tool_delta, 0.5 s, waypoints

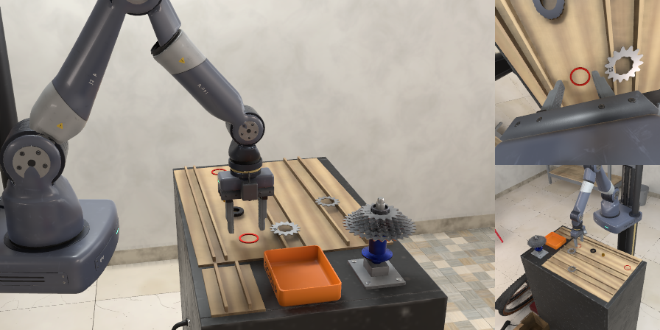R -11 587 1163, 0 100 0, 98 0 20, 56. Base. Camera 624, -1 36 93, 100 1 0

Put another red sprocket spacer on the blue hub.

R496504520500500498500 B500500500
